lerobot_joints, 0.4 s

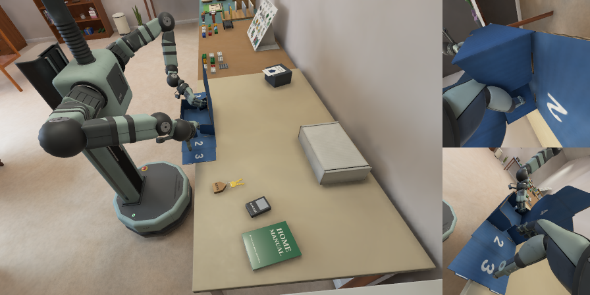R joints 138 63 30 114 25 -37 -112, 416 -216 876, 2 16 -99, 12 98 16, 81, tips 13 -10 103, 17 89 104, 4 89 105, -11 92 102. L joints 114 28 9 132 -49 39 -162, 458 107 810, 83 5 -56, -4 100 2, 0, tips 13 -35 104, 17 -45 105, 2 -43 104, -10 -42 100. Torso joints 639. Base. Camera 549 -844 1462, -2 69 -72, 99 -7 -9
{"right_j1.pos": 138.0, "right_j2.pos": 63.3, "right_j3.pos": 29.6, "right_j4.pos": 114.1, "right_j5.pos": 24.6, "right_j6.pos": -37.0, "right_j7.pos": -111.9, "right_grip.pos": 100, "right_thumb_x.pos": 12.7, "right_thumb_y.pos": -9.9, "right_thumb_z.pos": 103.4, "right_index_x.pos": 17.5, "right_index_y.pos": 88.9, "right_index_z.pos": 104.2, "right_middle_x.pos": 3.7, "right_middle_y.pos": 89.4, "right_middle_z.pos": 104.9, "right_ring_x.pos": -11.0, "right_ring_y.pos": 91.5, "right_ring_z.pos": 101.6, "left_j1.pos": 114.1, "left_j2.pos": 28.3, "left_j3.pos": 8.7, "left_j4.pos": 132.2, "left_j5.pos": -49.2, "left_j6.pos": 38.5, "left_j7.pos": -161.6, "left_grip.pos": 0, "left_thumb_x.pos": 13.1, "left_thumb_y.pos": -34.8, "left_thumb_z.pos": 103.7, "left_index_x.pos": 17.5, "left_index_y.pos": -45.2, "left_index_z.pos": 105.4, "left_middle_x.pos": 2.5, "left_middle_y.pos": -42.7, "left_middle_z.pos": 104.1, "left_ring_x.pos": -10.4, "left_ring_y.pos": -41.7, "left_ring_z.pos": 100.3, "t1.pos": 638.9, "forward.pos": 0.0, "left.pos": 0.0, "turn_left.pos": 0.0}

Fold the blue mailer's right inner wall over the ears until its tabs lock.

{"right_j1.pos": 150.7, "right_j2.pos": 91.1, "right_j3.pos": 25.6, "right_j4.pos": 110.3, "right_j5.pos": 52.1, "right_j6.pos": -43.8, "right_j7.pos": -136.0, "right_grip.pos": 100, "right_thumb_x.pos": 12.7, "right_thumb_y.pos": -9.7, "right_thumb_z.pos": 103.5, "right_index_x.pos": 17.4, "right_index_y.pos": 88.9, "right_index_z.pos": 104.2, "right_middle_x.pos": 3.6, "right_middle_y.pos": 90.0, "right_middle_z.pos": 105.1, "right_ring_x.pos": -10.9, "right_ring_y.pos": 91.1, "right_ring_z.pos": 101.9, "left_j1.pos": 111.9, "left_j2.pos": 28.6, "left_j3.pos": 9.2, "left_j4.pos": 131.1, "left_j5.pos": -50.6, "left_j6.pos": 38.2, "left_j7.pos": -164.0, "left_grip.pos": 0, "left_thumb_x.pos": 17.8, "left_thumb_y.pos": -67.2, "left_thumb_z.pos": 84.0, "left_index_x.pos": 15.9, "left_index_y.pos": -24.0, "left_index_z.pos": 94.1, "left_middle_x.pos": 3.9, "left_middle_y.pos": -34.8, "left_middle_z.pos": 99.4, "left_ring_x.pos": -10.2, "left_ring_y.pos": -41.0, "left_ring_z.pos": 99.8, "t1.pos": 638.4, "forward.pos": 0.0, "left.pos": 0.0, "turn_left.pos": 0.0}
